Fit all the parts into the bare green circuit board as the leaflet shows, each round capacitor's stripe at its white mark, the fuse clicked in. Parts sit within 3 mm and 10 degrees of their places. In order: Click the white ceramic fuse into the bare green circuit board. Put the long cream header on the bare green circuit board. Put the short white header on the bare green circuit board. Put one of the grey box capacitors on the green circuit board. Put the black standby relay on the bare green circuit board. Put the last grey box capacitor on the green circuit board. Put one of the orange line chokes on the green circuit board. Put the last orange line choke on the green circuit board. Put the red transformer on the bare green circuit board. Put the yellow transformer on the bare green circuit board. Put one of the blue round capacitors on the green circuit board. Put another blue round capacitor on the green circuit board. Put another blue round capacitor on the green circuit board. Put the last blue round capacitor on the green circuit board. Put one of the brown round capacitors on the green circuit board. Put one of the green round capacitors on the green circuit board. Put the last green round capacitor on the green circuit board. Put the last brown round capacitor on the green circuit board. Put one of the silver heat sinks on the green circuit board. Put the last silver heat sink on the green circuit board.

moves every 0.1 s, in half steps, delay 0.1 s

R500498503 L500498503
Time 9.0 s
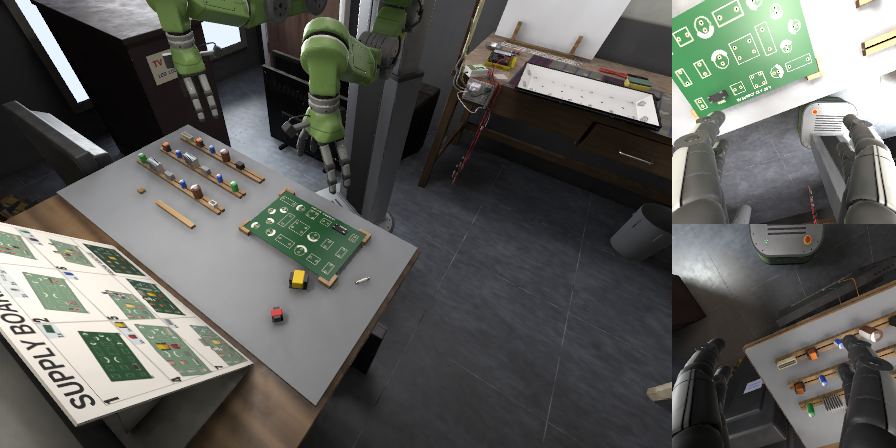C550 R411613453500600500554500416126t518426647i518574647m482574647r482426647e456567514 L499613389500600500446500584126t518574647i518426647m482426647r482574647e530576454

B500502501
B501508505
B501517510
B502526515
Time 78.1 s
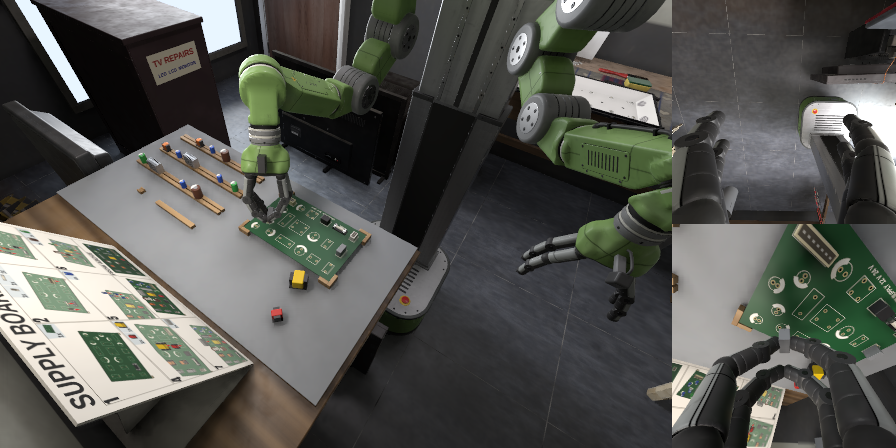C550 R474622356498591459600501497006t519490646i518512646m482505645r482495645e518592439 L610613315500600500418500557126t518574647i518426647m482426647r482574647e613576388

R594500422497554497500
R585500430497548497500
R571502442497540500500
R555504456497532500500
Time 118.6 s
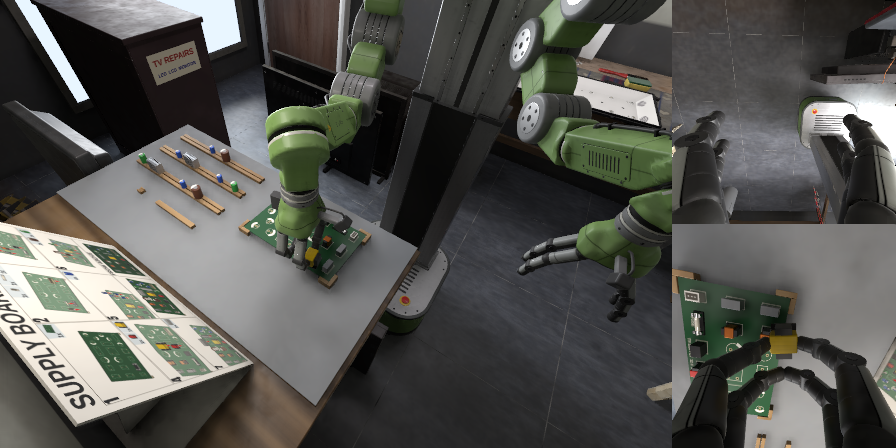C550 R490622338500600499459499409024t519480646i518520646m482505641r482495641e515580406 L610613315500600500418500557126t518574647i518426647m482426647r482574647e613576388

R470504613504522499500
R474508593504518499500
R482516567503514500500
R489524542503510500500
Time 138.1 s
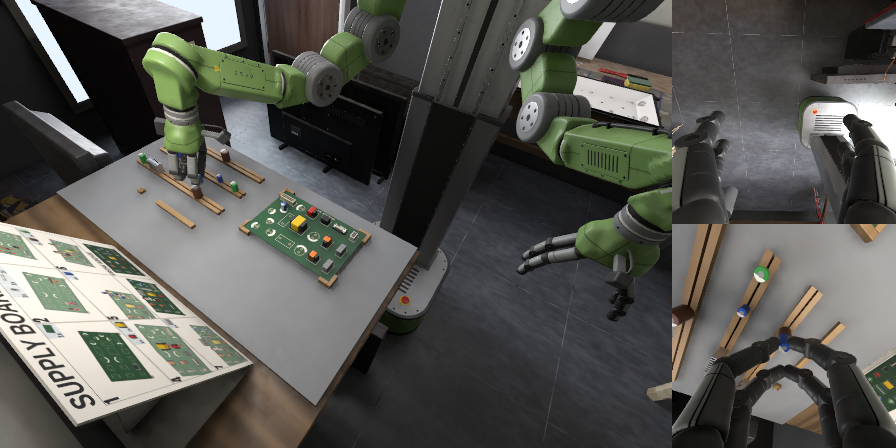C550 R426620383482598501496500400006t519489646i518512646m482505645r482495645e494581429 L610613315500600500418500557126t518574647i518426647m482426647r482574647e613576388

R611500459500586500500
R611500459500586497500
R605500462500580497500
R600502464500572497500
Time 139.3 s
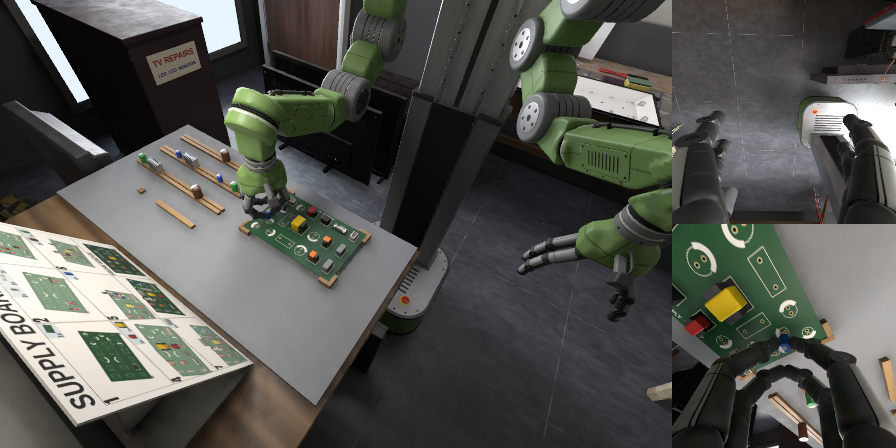C550 R467628368493598516410500457006t519490646i518512646m482505645r482495645e511587422 L610613315500600500418500557126t518574647i518426647m482426647r482574647e613576388

hold
hold
hold
R500500503
hold
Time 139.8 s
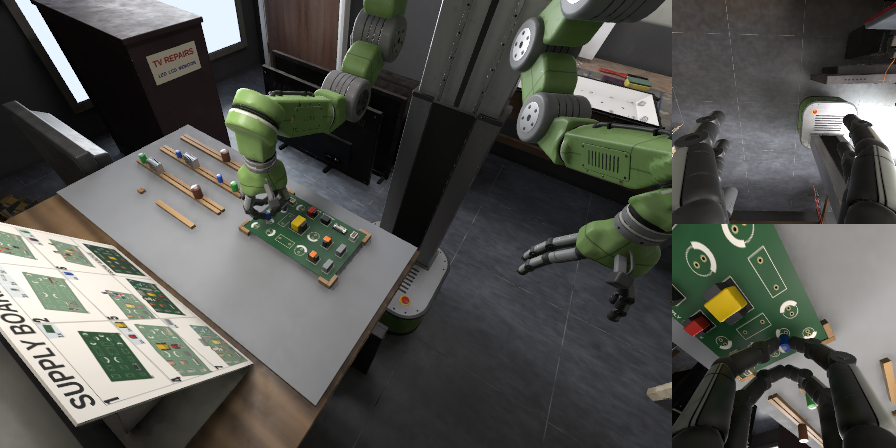C550 R467628369493598516410500457006t519490646i518512646m482505645r482495645e511587422 L610613315500600500418500557126t518574647i518426647m482426647r482574647e613576388

R500500503
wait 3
R501500501500502500500
R503502500500504500500
R503504500
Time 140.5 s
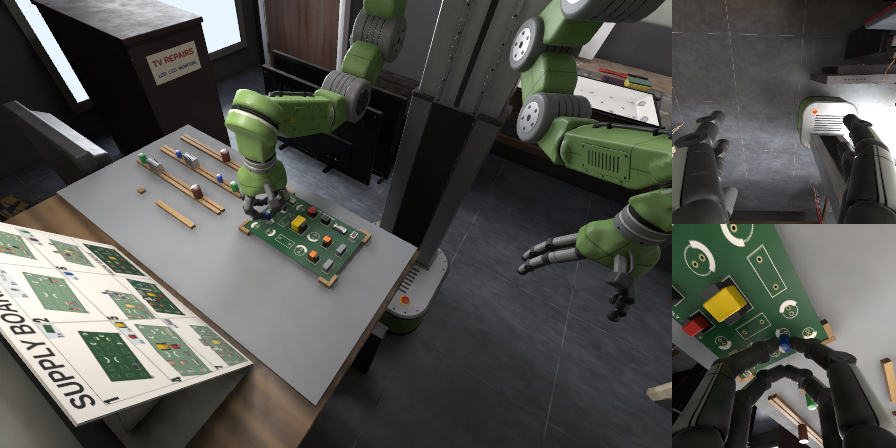C550 R467629369493598516410500457006t519490646i518512646m482505645r482495645e511587422 L610613315500600500418500557126t518574647i518426647m482426647r482574647e613576388

R501506501
R500506503
R500506503e500500500
R501506501e500498500
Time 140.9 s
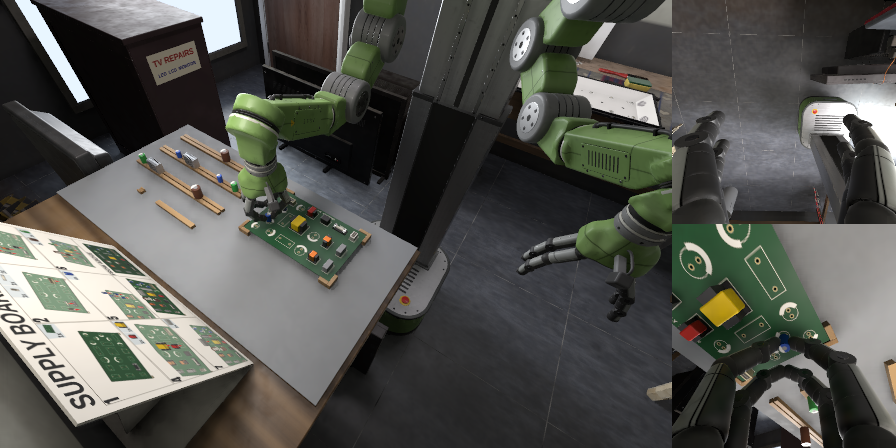C550 R467630368493598516409500458006t519490646i518512646m482505645r482495645e511588422 L610613315500600500418500557126t518574647i518426647m482426647r482574647e613576388

Re499500499
hold
hold
hold
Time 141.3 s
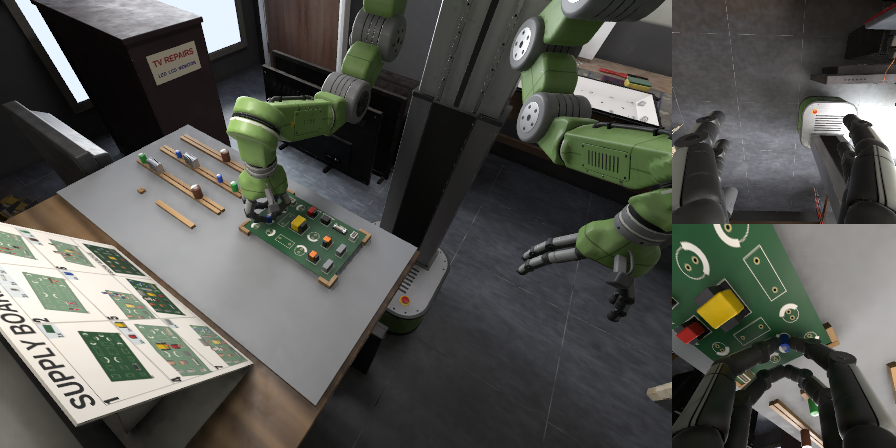C550 R467631368493598516409500458006t519490646i518512646m482505645r482495645e511588422 L610613315500600500418500557126t518574647i518426647m482426647r482574647e613576388

R500498503t500511495i500483492m500485492r500515492
Rt500501500i500499500m500499500r500501500
Rt500499500i500501500m500501500r500499500
Rt500499500i500501500m500501500r500499500
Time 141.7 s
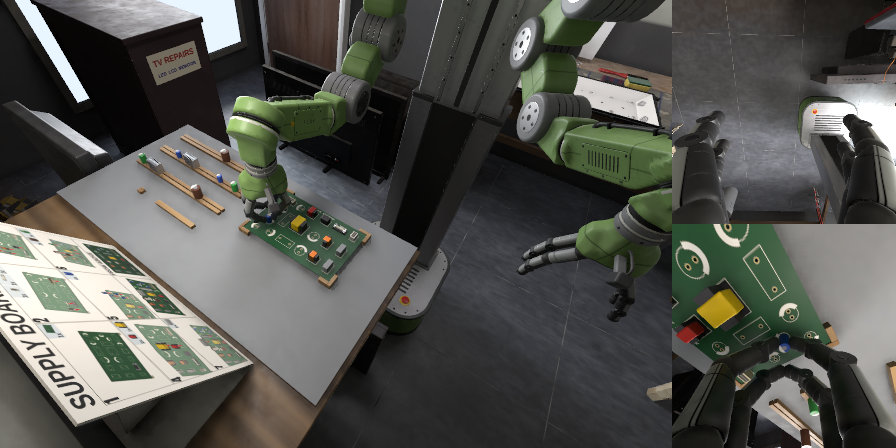C550 R467631368493598516409500458009t519488647i518513647m482506646r482494646e511588422 L610613315500600500418500557126t518574647i518426647m482426647r482574647e613576388

Rt500498499i500501499m500501499r500499499
R501496501t500498499i500502499m500502499r500498499
R501490501t500494499i500506499m500508500r500491500
R500484503t500497500i500503500m500507501r500493501
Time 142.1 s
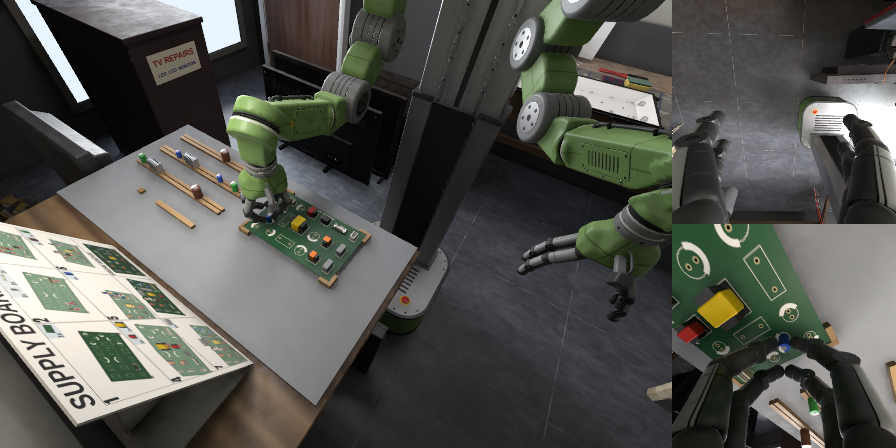C550 R467630368493598516409500458013t519486646i518515646m482508645r482492645e511588422 L610613315500600500418500557126t518574647i518426647m482426647r482574647e613576388

R497474505500498500500t500495501i500505501m500509502r500491502
R491466511500494500500t500498501i500502501m500506501r500494501
R475472523500486500500
R457484539500474500500
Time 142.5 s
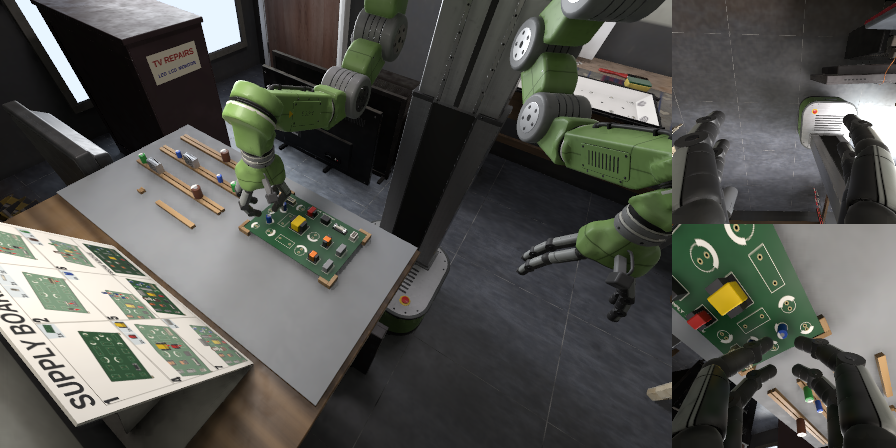C550 R466625370492599515411500455023t519481647i518520647m482518647r482482647e511585422 L610613315500600500418500557126t518574647i518426647m482426647r482574647e613576388

R432494559500460500500m500501500
R414498575500448500500m500501500r500499500
R402500585500442500500
R399500588501440501500
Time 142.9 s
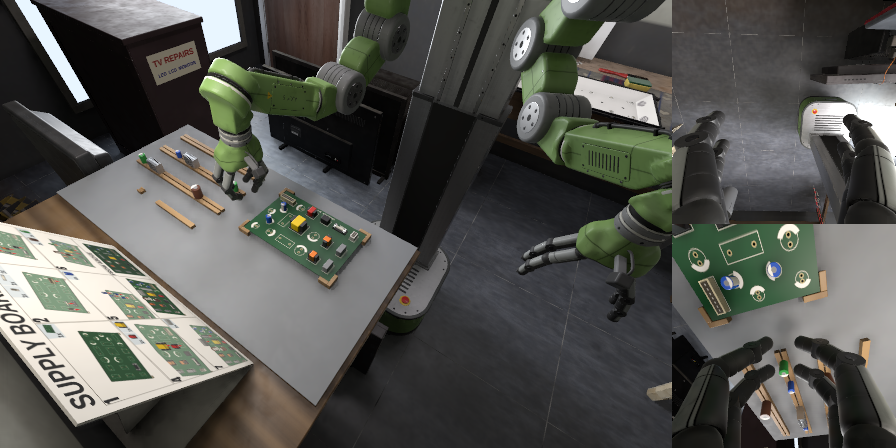C550 R450624382488599512429500429023t519481647i518520647m482519647r482481646e507586428 L610613315500600500418500557126t518574647i518426647m482426647r482574647e613576388

R408498580501444501500
R424498565501452501500
R448500544500466503500
R469504528500480503500
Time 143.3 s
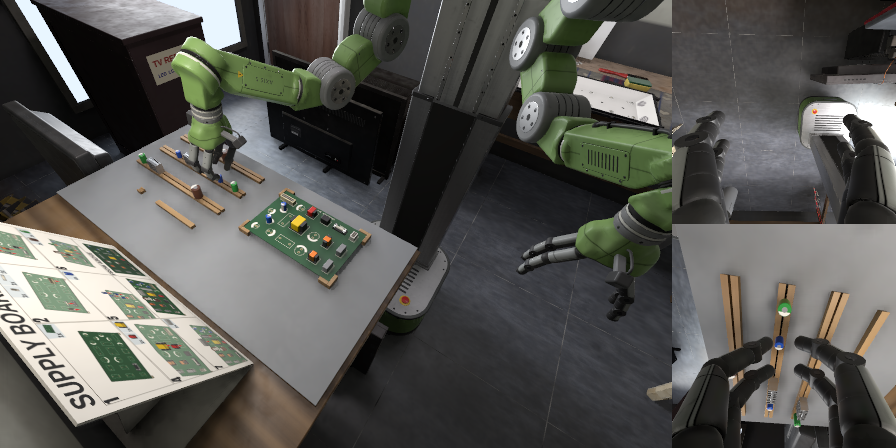C550 R432624397485599507461500408023t519481647i518520647m482519647r482480647e502586435 L610613316500600500418500557126t518574647i518426647m482426647r482574647e613576388

R486506515
R497506505500498500500
R501504501
hold
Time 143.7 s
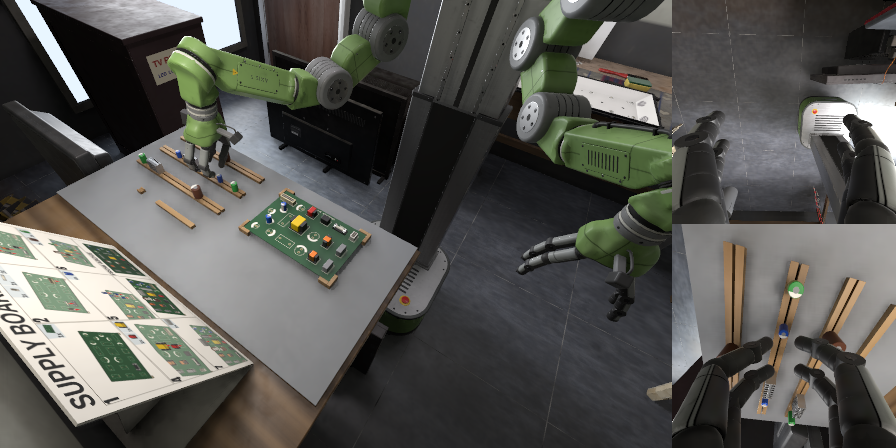C550 R429625400484599506466500406023t519481647i518520647m482519647r482480647e500587436 L610613315500600500418500557126t518574647i518426647m482426647r482574647e613576388

hold
R501500501
hold
hold
R501508501
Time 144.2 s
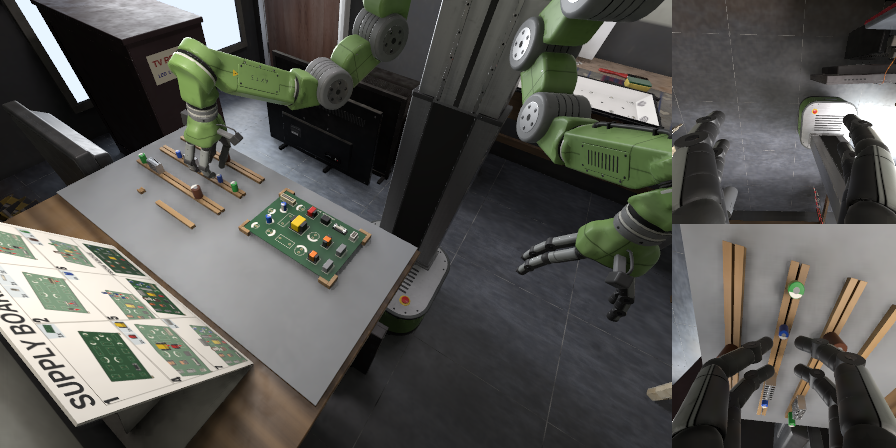C550 R429626400484599506466500406023t519481647i518520647m482519647r482480647e500587436 L610613315500600500418500557126t518574647i518426647m482426647r482574647e613576388

R503518500
R503522500
R501520501t500503500i500497500m500497500r500503500
R501514501t500505500i500495500m500495500r500505500
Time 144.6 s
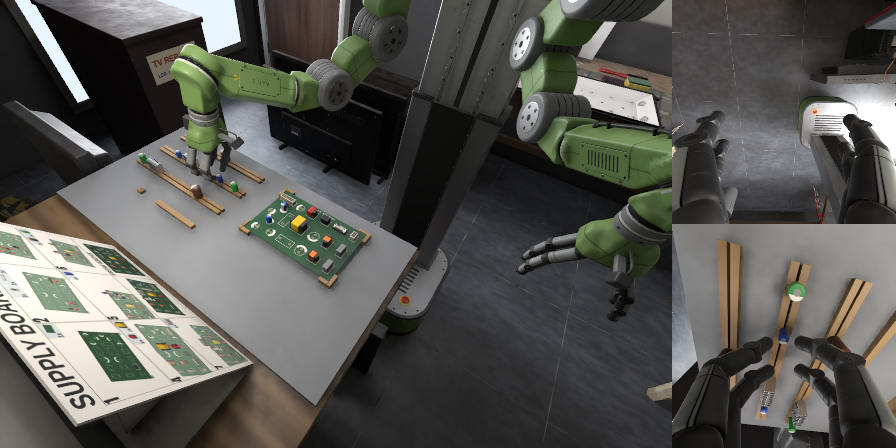C550 R429629400484599506466500406023t519481647i518520647m482519647r482480647e501588437 L610613315500600500418500557126t518574647i518426647m482426647r482574647e613576388

R501508501t500505500i500495500
R501504501t500505500i500495500m500495500r500505500
Rt500505500i500495500m500495500r500505500
Rt500502500i500498500m500498500r500502500
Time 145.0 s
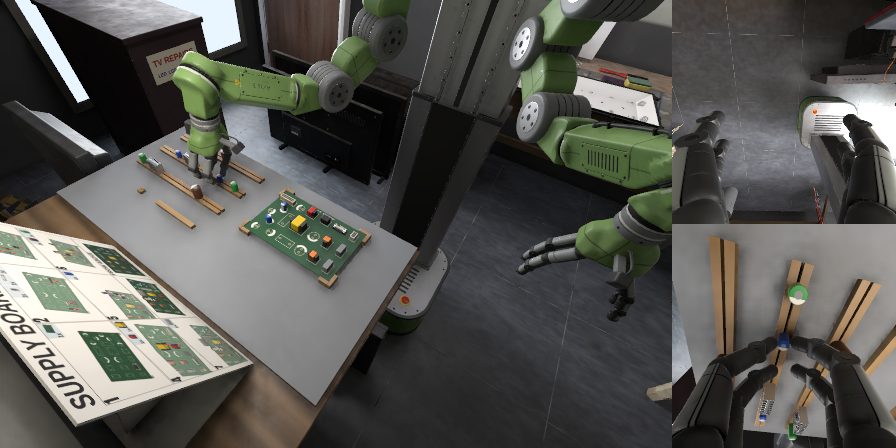C550 R429632400484599506466500406012t519486647i518515647m482515647r482485647e501589437 L610613315500600500418500557126t518574647i518426647m482426647r482574647e613576388

Rt500508496i500488495m500489495r500511495
Rt500516492i500477488m500479489r500521489
R501498501t500522488i500468481m500472483r500528483
R501490501t500520489i500470483m500478487r500522487
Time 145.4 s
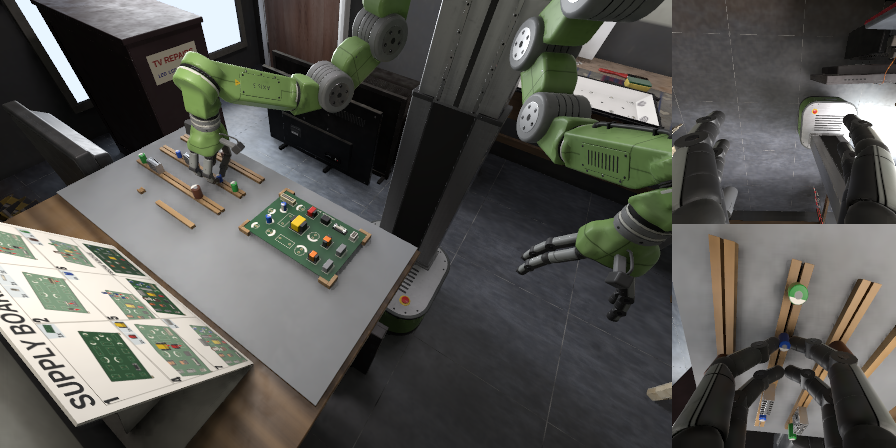C550 R429632400484599506466500406007t519489646i518513646m482506643r482494643e501589437 L610613315500600500418500557126t518574647i518426647m482426647r482574647e613576388

R503482500t500521489i500469483m500477487r500523487
R509468492
R517458482
R529462463
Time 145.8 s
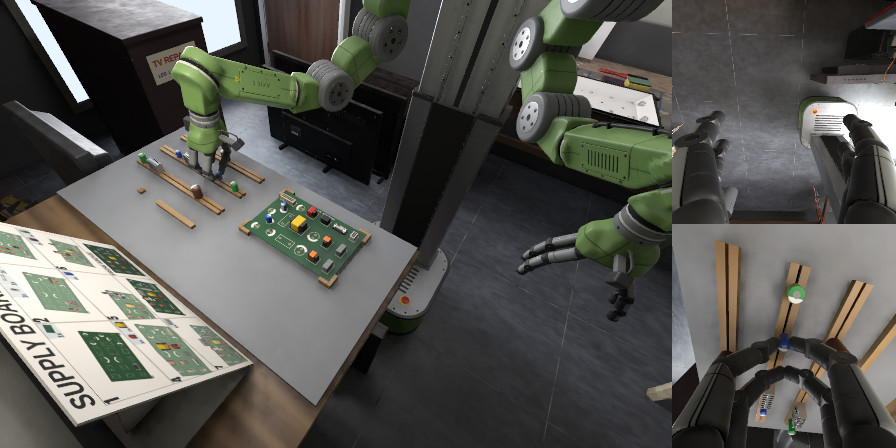C550 R429628399484599506466500406006t519490646i518512646m482505643r482495643e501588436 L610613315500600500418500557126t518574647i518426647m482426647r482574647e613576388

R543476446
R558488427
R567496416
R571498412
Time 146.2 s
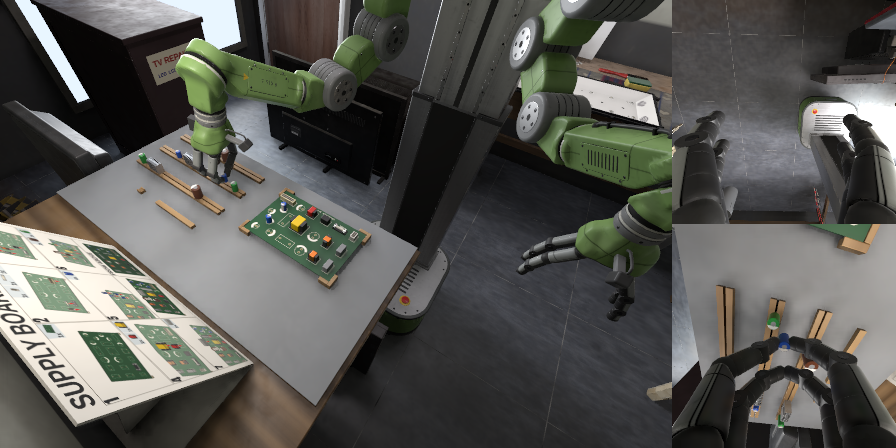C550 R438622388484598506466500406006t519490646i518512646m482505643r482495643e503586432 L610613316500600500418500557126t518574647i518426647m482426647r482574647e613576388

R570498413
R564502424
R550506439
R535514458
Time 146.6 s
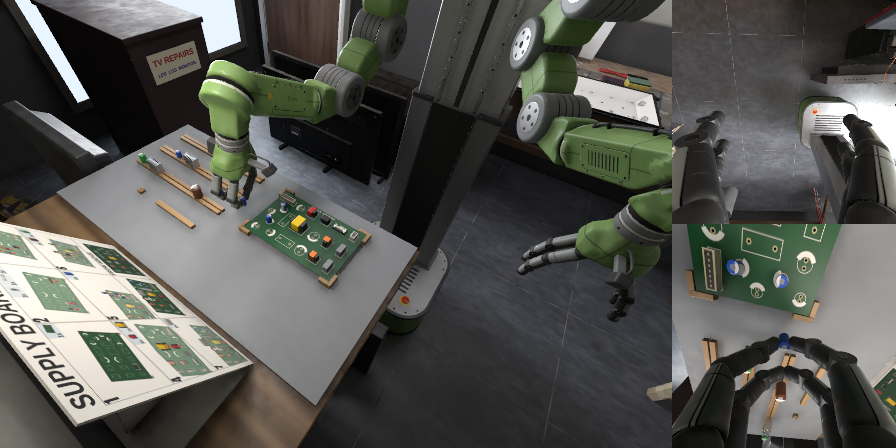C550 R452623370483598506466500406006t519490646i518512646m482505643r482495643e507585424 L610613315500600500418500557126t518574647i518426647m482426647r482574647e613576388

R521522476
R509522489
R503518497
R501510501
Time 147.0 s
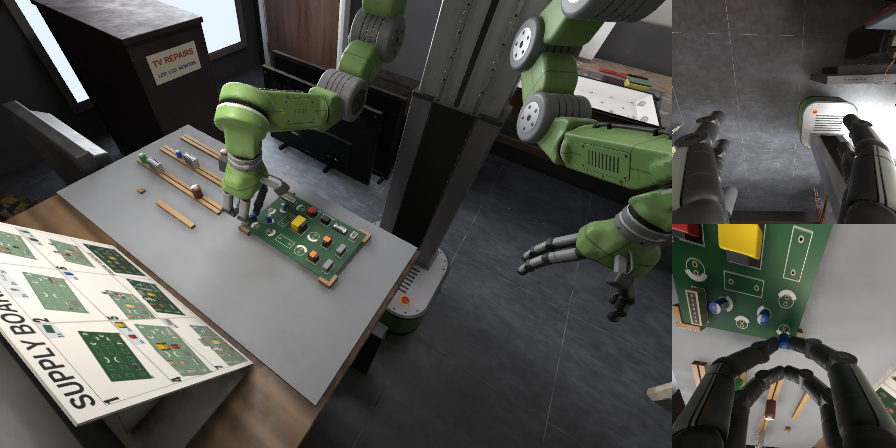C550 R457627363484598506466500406006t519490646i518512646m482505643r482495643e508586421 L610613315500600500418500557126t518574647i518426647m482426647r482574647e613576388

hold
hold
hold
R501502501
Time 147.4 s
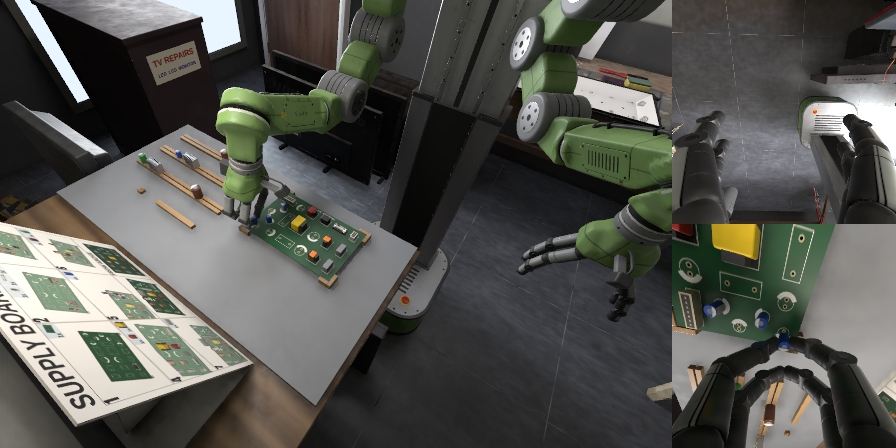C550 R458628363484599506466500406006t519490646i518512646m482505643r482495643e509587421 L610613315500600500418500557126t518574647i518426647m482426647r482574647e613576388

R500504503
R501504504
R501506504
R501508501
